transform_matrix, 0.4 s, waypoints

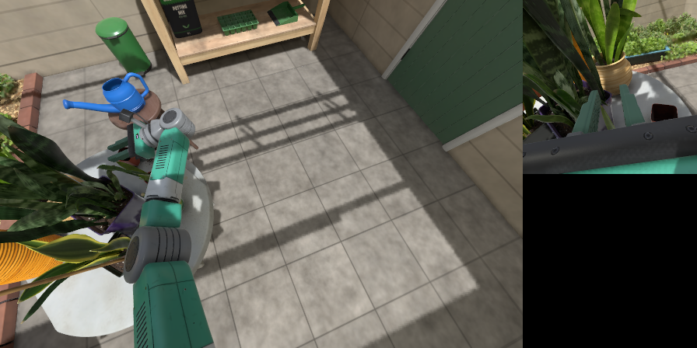R 485 469 777, -36 91 -21, 93 37 0, 29. Camera 256 3 1252, 36 2 -93, 5 -100 0
matrix: -0.081 0.930 -0.357 0.485 0.195 0.367 0.910 0.469 0.977 0.004 -0.211 0.777; gripper: 0.029

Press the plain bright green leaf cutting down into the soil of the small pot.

matrix: -0.122 0.930 -0.348 0.492 0.299 0.369 0.880 0.429 0.946 0.003 -0.323 0.767; gripper: 0.045
